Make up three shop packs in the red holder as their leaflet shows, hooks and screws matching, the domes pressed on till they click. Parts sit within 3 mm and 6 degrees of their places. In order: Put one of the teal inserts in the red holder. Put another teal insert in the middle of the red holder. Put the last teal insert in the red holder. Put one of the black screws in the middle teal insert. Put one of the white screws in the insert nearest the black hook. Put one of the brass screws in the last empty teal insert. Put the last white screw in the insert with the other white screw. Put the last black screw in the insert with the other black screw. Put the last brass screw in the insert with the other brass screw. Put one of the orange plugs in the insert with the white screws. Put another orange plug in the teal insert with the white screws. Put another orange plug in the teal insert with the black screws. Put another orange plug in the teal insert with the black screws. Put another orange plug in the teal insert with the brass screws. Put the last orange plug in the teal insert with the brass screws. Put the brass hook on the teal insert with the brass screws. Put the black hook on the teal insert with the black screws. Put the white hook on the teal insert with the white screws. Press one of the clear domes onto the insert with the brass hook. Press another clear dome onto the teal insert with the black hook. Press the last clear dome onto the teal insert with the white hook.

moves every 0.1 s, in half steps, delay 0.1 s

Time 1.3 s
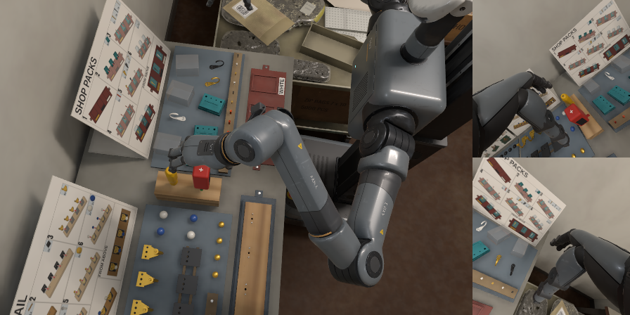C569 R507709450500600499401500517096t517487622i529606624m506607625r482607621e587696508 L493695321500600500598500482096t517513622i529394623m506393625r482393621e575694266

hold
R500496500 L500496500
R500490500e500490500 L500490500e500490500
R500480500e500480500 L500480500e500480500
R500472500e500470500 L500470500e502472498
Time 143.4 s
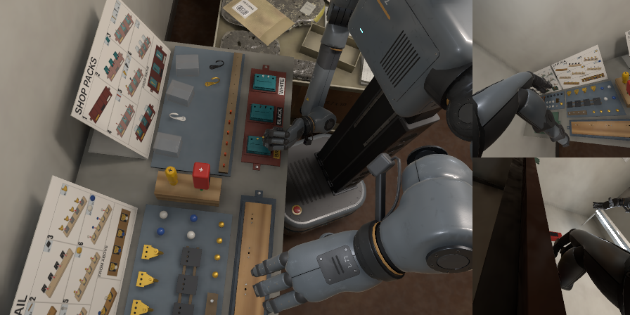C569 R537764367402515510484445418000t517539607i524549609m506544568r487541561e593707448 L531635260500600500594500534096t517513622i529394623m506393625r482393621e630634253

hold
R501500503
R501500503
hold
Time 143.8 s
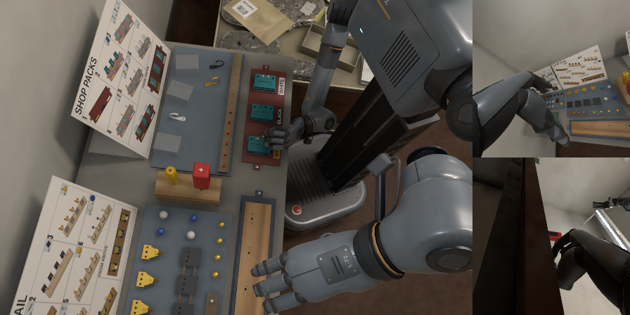C569 R537763367402515510484445418000t517539607i524549609m506544568r487541561e593707448 L531635260500600500594500534096t517513622i529394623m506393625r482393621e630634253

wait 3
R500502500
R500504500
hold
hold
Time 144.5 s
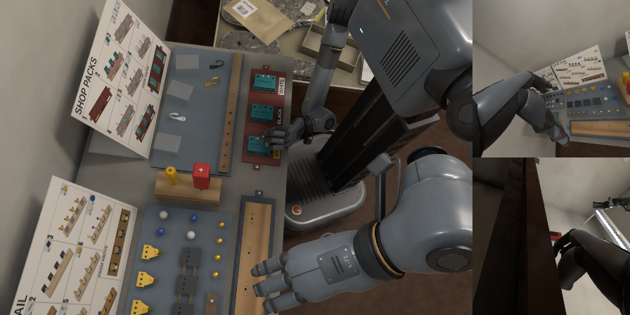C569 R537764367402515510484445418000t517539607i524549609m506544568r487541561e592707448 L531635260500600500594500534096t517513622i529394623m506393625r482393621e630634253

hold
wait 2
R500498500
hold
R496498499
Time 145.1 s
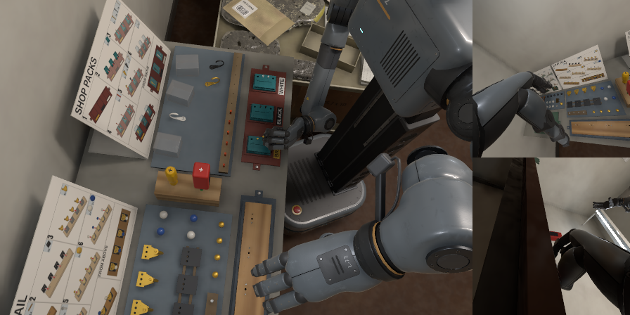C569 R537764367402515510484445418000t517539607i524549609m506544568r487541561e593707448 L531635260500600500594500534096t517513622i529394623m506393625r482393621e630634253

R494498498
R494498498
hold
hold
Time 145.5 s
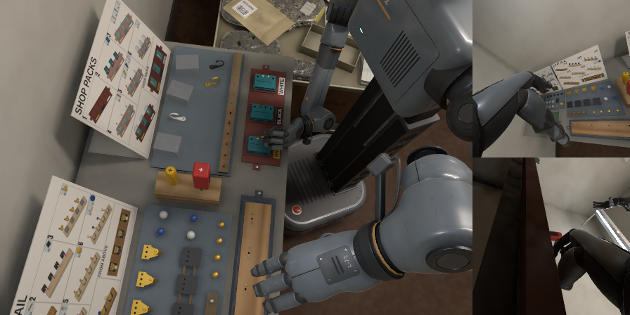C569 R536763367402515510484445418000t517539607i524549609m506544568r487541561e592707448 L531635260500600500594500534096t517513622i529394623m506393625r482393621e630634253

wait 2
R500502500
R499504502
R499504502
R500502500
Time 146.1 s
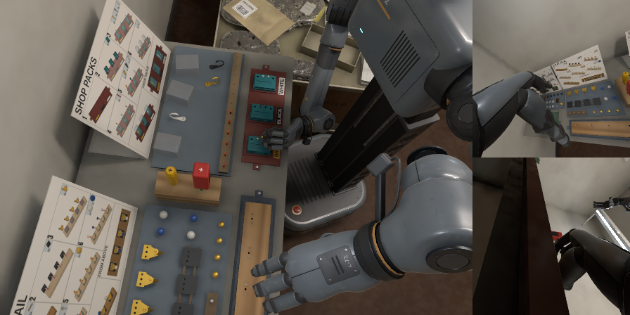C569 R536764367402515510484445418000t517539607i524549609m506544568r487541561e592707448 L531635260500600500594500534096t517513622i529394623m506393625r482393621e630634253

hold
hold
hold
R500498500
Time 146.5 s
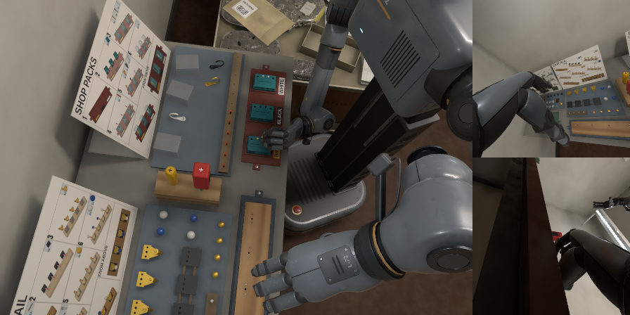C569 R536764367402515510484445418000t517539607i524549609m506544568r487541561e592707448 L531635260500600500594500534096t517513622i529394623m506393625r482393621e630634253

R500496500t503503499i500496497
R501498503
R500500504
hold
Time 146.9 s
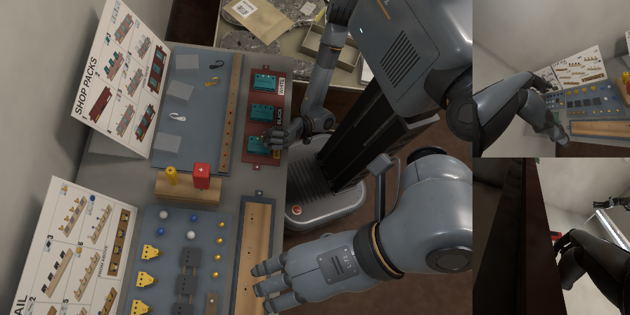C569 R536763367402515510484445418000t517539607i524549609m506544568r487541561e592707448 L531635260500600500594500534096t517513622i529394623m506393625r482393621e630634253

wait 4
R500502500
R500504500
hold
hold
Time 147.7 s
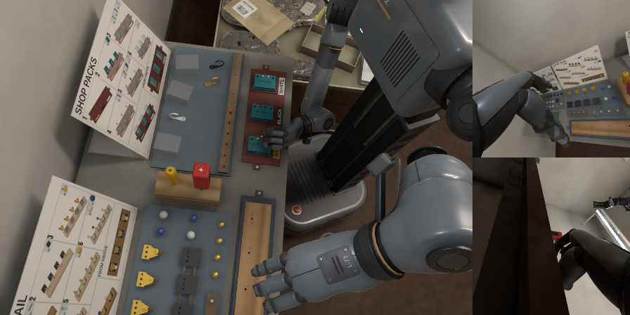C569 R536764367402515510484445418000t517539607i524550609m506544568r487541561e592707448 L531635260500600500594500534096t517513622i529394623m506393625r482393621e630634253

hold
hold
hold
R502498501
hold
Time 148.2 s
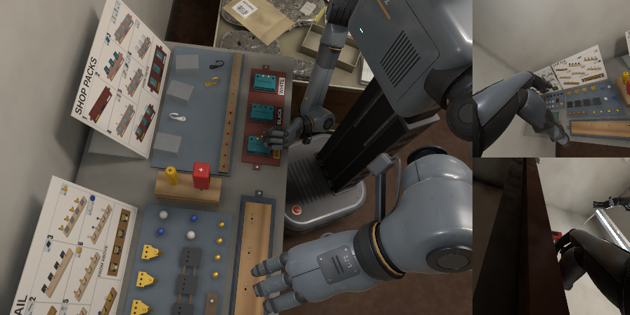C569 R536764367402515510484445418000t517539607i524550609m506544568r487541561e592707448 L531635260500600500594500534096t517513622i529394623m506393625r482393621e630634253

R501498498
R502498494
hold
hold
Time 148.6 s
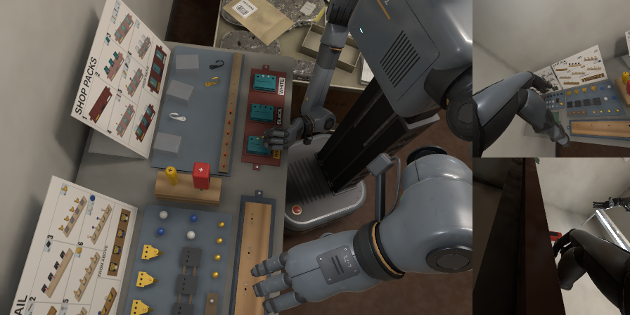C569 R537763367402515510484445418000t517539607i524550609m506544568r487541561e592707448 L531635260500600500594500534096t517513622i529394623m506393625r482393621e630634253

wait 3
R500502500
R500504500
hold
hold
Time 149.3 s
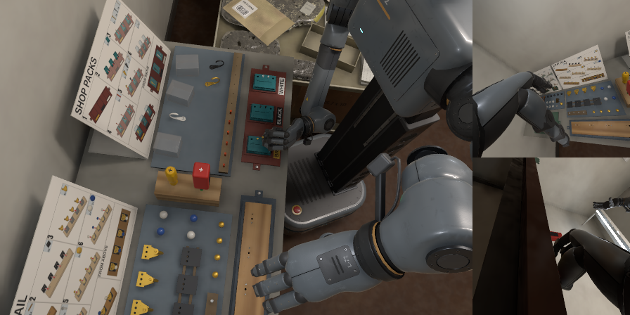C569 R537764367402515510484445418000t517539607i524550609m506544568r487541561e592707447 L531635260500600500594500534096t517513622i529394623m506393625r482393621e630634253

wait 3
R500502500
R500504500
hold
hold
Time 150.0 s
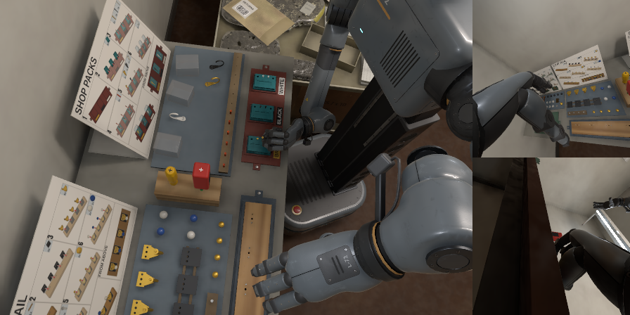C569 R537764367402515510484445418000t517539607i524550609m506544568r487541561e592707447 L531635260500600500594500534096t517513622i529394623m506393625r482393621e630634253

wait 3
R499502502
R499504502
hold
hold
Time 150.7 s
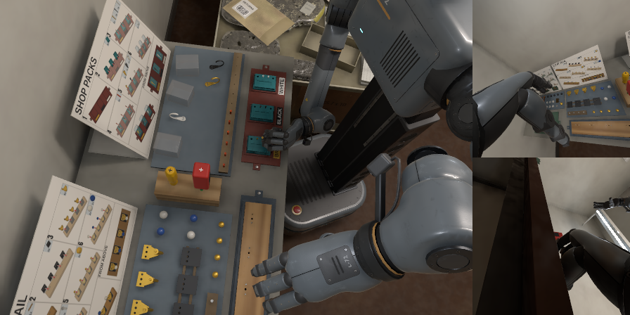C569 R537765367402515510484445418000t517539607i524550609m506544568r487541561e592707447 L531635260500600500594500534096t517513622i529394623m506393625r482393621e630634253

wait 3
R500502500
hold
R500502500
hold
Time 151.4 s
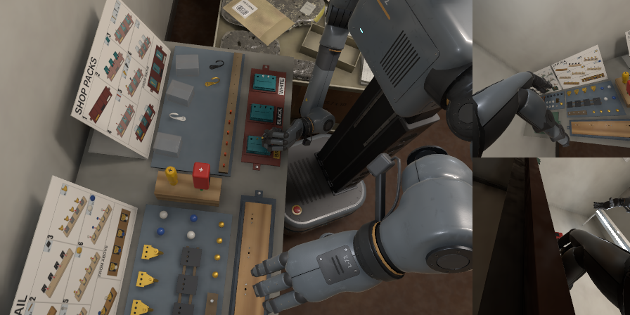C569 R537765367402515510484445418000t517539607i524550609m506544568r487541561e592707446 L531635260500600500594500534096t517513622i529394623m506393625r482393621e630634253

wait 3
Rt501502499i500498498
Rt500499500i500499500
Ri500501500
Rt500498500i500502500
Rt500497500i500503500
Rt500496500i500503500
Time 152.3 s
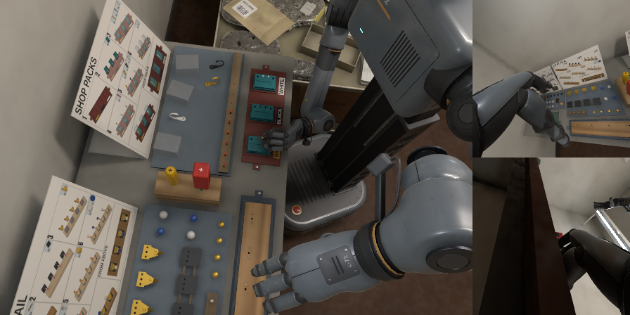C569 R537765367402515510484445418000t516538607i524551609m506544568r487541561e592707446 L531635260500600500594500534096t517513622i529394623m506393625r482393621e630634253

Rt501490501i501511500m500500502r500500502
Rt501489501m500500504r500499504
Rt502489501i501507500m500500505r500499505
Rt502492500m500500504
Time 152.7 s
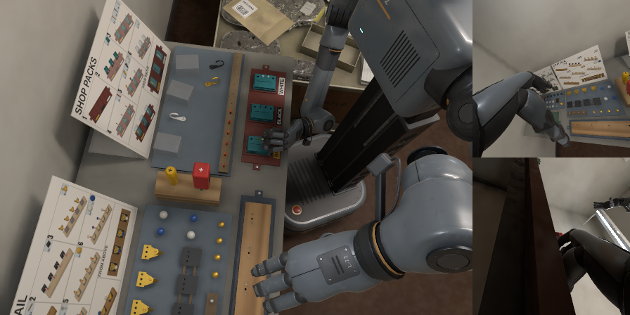C569 R537765367402515510484445418007t516529608i525561609m506544571r487540563e592707446 L531635260500600500594500534096t517513622i529394623m506393625r482393621e630634253

Rr500500502
Rt501500500
Rt500505499m500500501
Rt499507499
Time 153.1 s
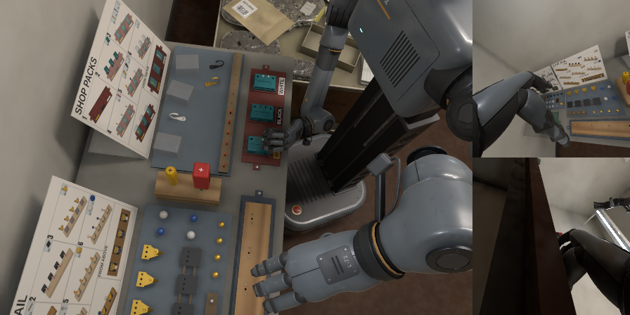C569 R537765367402515510484445418012t518524608i525562609m506544574r487540566e592707446 L531635260500600500594500534096t517513622i529394623m506393625r482393621e630634253

Rt499507499
hold
Rt501504500
R499492497t501504500
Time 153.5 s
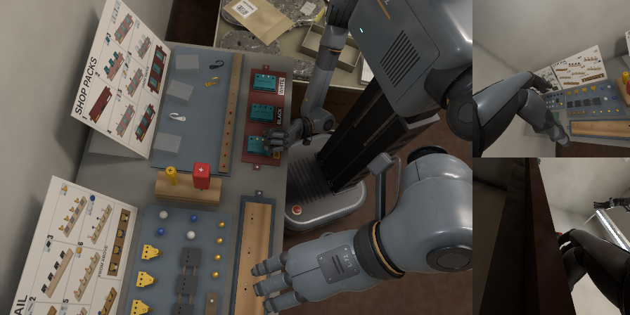C569 R537765367402515510484445418007t516529607i525562609m506544575r487540566e592707446 L531635260500600500594500534096t517513622i529394623m506393625r482393621e630634253

R499478497e513496511
R501468498t502503500
R502460501
R500462500499500491500t500499500
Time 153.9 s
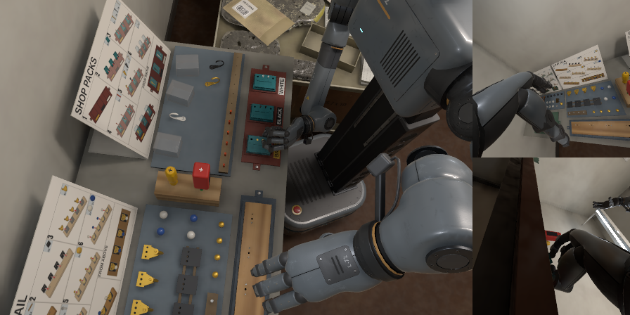C569 R537760367402515510483445418004t518532607i525562609m506544575r487540566e594706451 L531635259500600500594500534096t517513622i529394623m506393625r482393621e630634253

R499478502498500478500
R500488500498500471500
R500492500497498467500
R500492500496498464500
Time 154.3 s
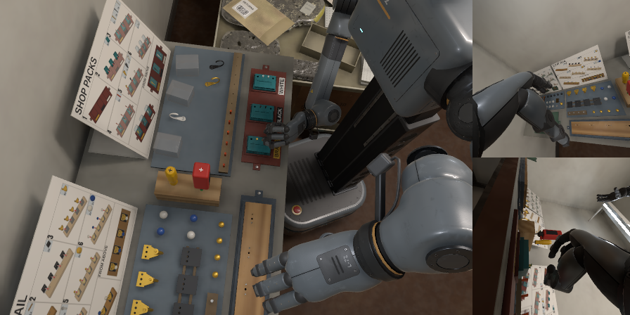C569 R537756367407535509472449419005t517531607i525562609m506544575r487540566e599702458 L531635260500600500594500534096t517513622i529394623m506393625r482393621e630634253

R498490499496498464500
R498492499496498464500
R499492502496500464500
R497492501498500465500e543486505
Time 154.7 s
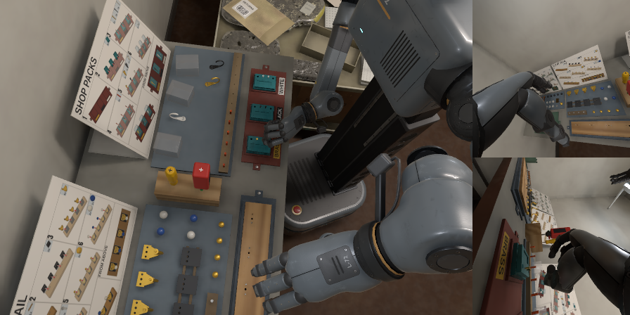C569 R536755367418557507461455419005t517531607i525562609m506544575r487540566e605699462 L531635260500600500594500534096t517513622i529394623m506393625r482393621e630634253

R498492499498498465500e549486495
R498490499496498464500e552486487
R498490499496500464500e555486473
R496492500496500464500
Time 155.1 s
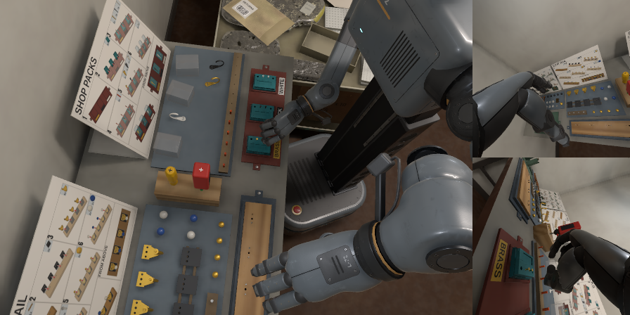C569 R536754367437578505451466420005t517531607i525562609m506544575r487540566e616696459 L531635260500600500594500534096t517513622i529394623m506393625r482393621e630634253

R493492502496500466500
R494494500496500466500
R496496500499500463500
R495498502499498463500
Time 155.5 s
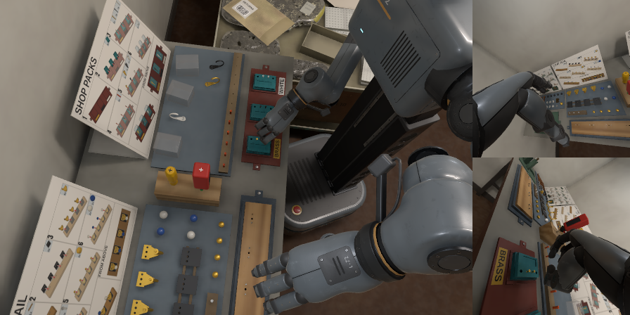C569 R536753367460591502444477421005t517531607i525562609m506544575r487540566e615697458 L531635259500600500594500534096t517513622i529394623m506393625r482393621e630634253

R496498500497498463500
R496498500497500463500
R496498499499500463500
R497510501499502468500
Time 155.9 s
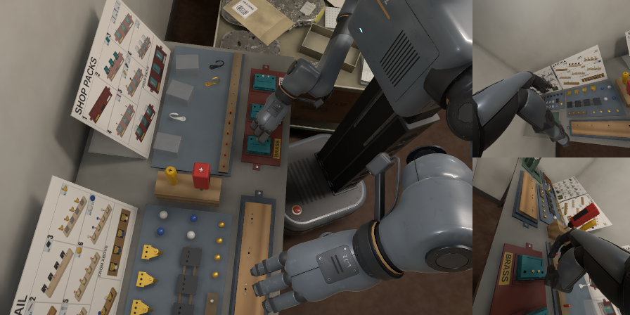C569 R536753367487599500440492420005t517531607i525562609m506544575r487540566e602700462 L531635260500600500594500534096t517513622i529394623m506393625r482393621e630634253

R499534504497506480500
R499546504497510490500
R501542503500510496500
R503530503501508498500
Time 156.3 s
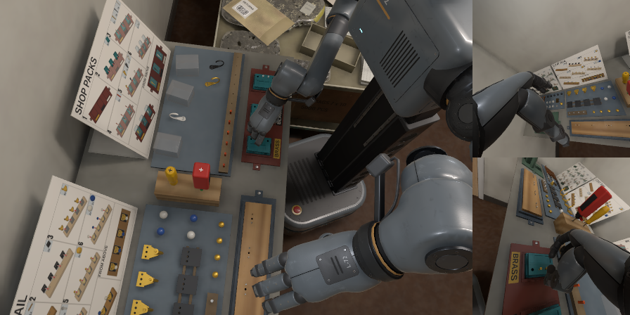C569 R536761367500600499436499423005t517531607i525562609m506544575r487540566e601701460 L531635260500600500594500534096t517513622i529394623m506393625r482393621e630634253

R502516501
R500508500
hold
hold
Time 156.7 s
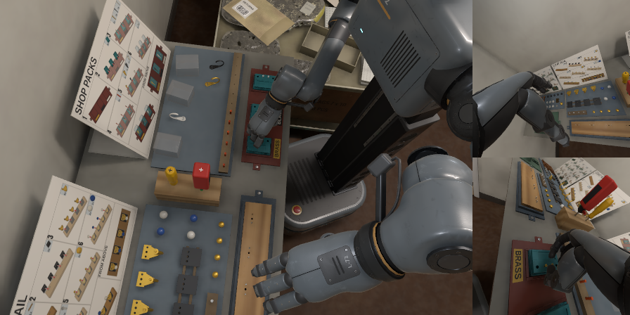C569 R536764367501600499434500425005t517531607i525562609m506544575r487540566e602701459 L531635259500600500594500534096t517513622i529394623m506393625r482393621e630634253

R500500500499502502500
hold
R500500500500500500500
hold
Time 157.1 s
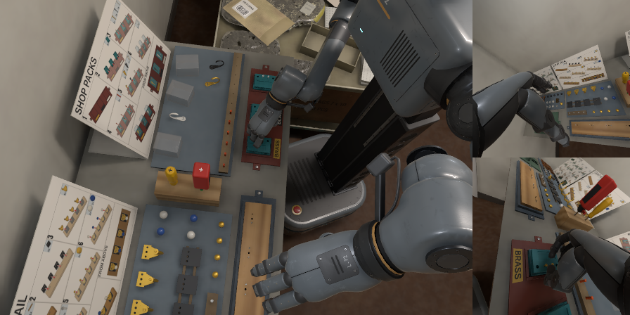C569 R536764367500600499433499425005t517531607i525562609m506544575r487540566e602701459 L531635260500600500594500534096t517513622i529394623m506393625r482393621e630634253

hold
R493488506t500499500
R486478516500502500500
R463486537500508500500
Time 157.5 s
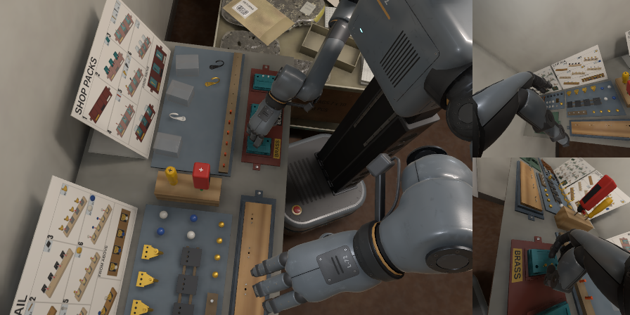C569 R535762368500600499433499425005t517531607i525562609m506544575r487540566e601701460 L531635259500600500594500534096t517513622i529394623m506393625r482393621e630634253

R440498559500512500500
R428500567500514500500
R427502571500514500500
R433502565500514500500
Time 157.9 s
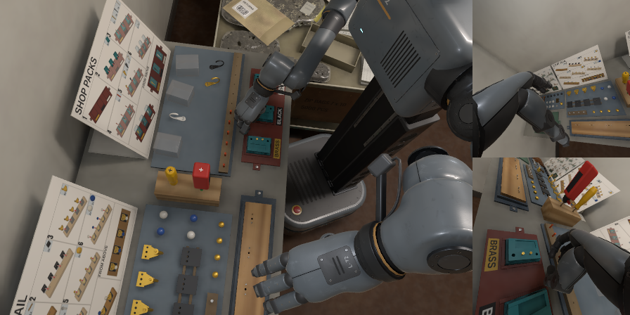C569 R522761381500600499427499432005t517531607i525562609m506544575r487540566e596699466 L531635260500600500594500534096t517513622i529394623m506393625r482393621e630634253

R443502556502512501500
R460504538502508501500
R477508521
R490508509500502500500
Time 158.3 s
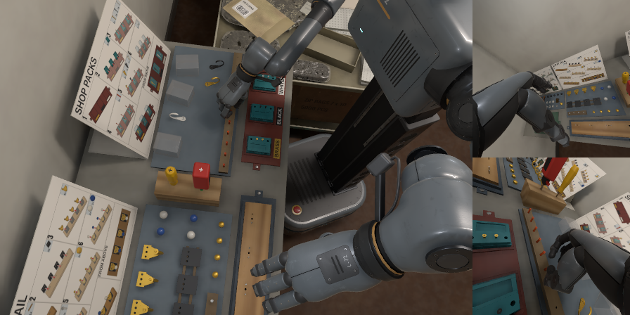C569 R511763392500600499422500437005t517531607i525562609m506544575r487540566e593698469 L531635260500600500594500534096t517513622i529394623m506393625r482393621e630634253

R499508504
hold
hold
R501500498
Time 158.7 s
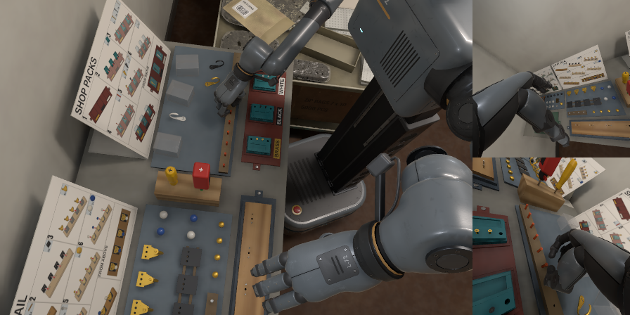C569 R511764393500600499422500438005t517531607i525562609m506544575r487540566e593698468 L531635260500600500594500534096t517513622i529394623m506393625r482393621e630634253

hold
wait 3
R500508500
R500516500
R500518500
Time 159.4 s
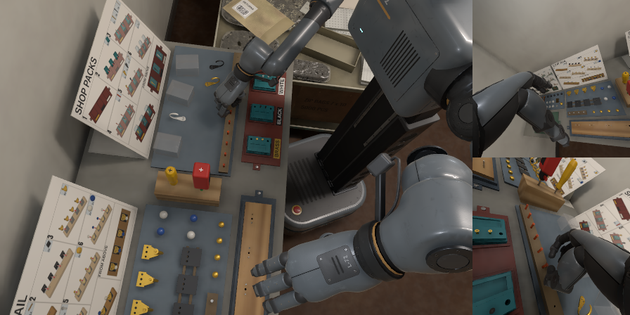C569 R511765392500600499422500438005t517531607i525562609m506544575r487540566e593699468 L531635260500600500594500534096t517513622i529394623m506393625r482393621e630634253

R498518499
R498516499
R500512500
R500506500
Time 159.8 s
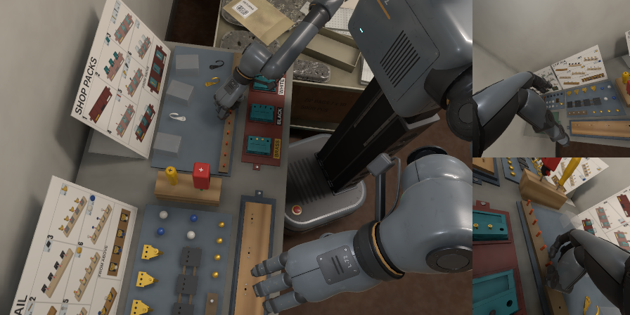C569 R510769392501600499422500438005t517531607i525562609m506544575r487540566e592699467 L531635260500600500594500534096t517513622i529394623m506393625r482393621e630634253

hold
hold
Rt500503500i500497500
Rt500505500i499495500
Ri499495500
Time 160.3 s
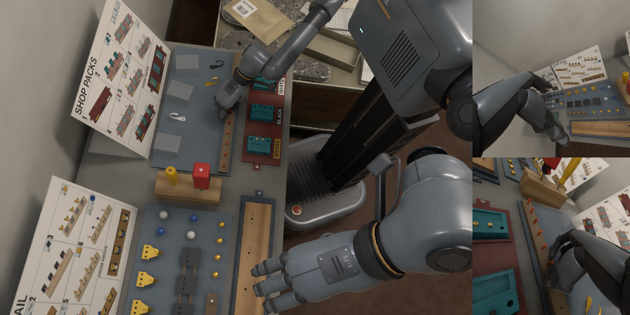C569 R510769392500600499422500438002t517533607i525559609m506544575r487540566e592699467 L531635260500600500594500534096t517513622i529394623m506393625r482393621e630634253

Rt500503500i499495499
Rt500502500i499495499
Rt500503500i499495500
Rt500499500i500499500
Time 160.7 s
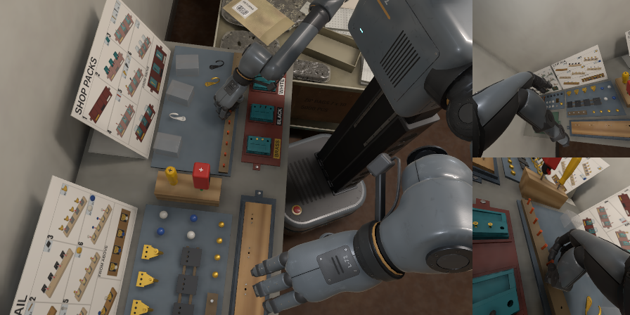C569 R510769392500600499422500438000t517536608i525554609m506544575r487540566e592699467 L531635260500600500594500534096t517513622i529394623m506393625r482393621e630634253

Rt501501499i500499499m500500498r500500499
Rt501502498i500499498m500500497r500500497
Rt501504498i500497498m500500497
Rm500500497r500500497
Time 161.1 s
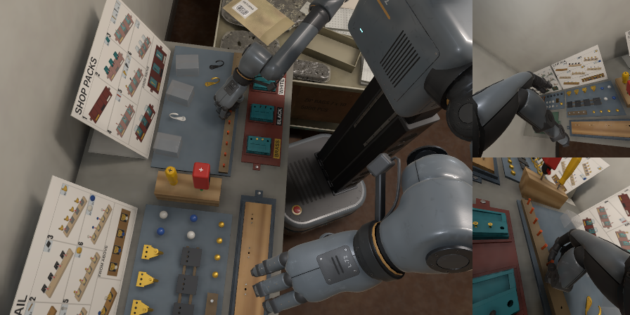C569 R510769392500600499422500438000t517536607i525554608m506544572r487540564e592699467 L531635260500600500594500534096t517513622i529394623m506393625r482393621e630634253

Ri500497499m500500497r500500497
Rm500500497
R500498500m500500497r500501498
R500488500
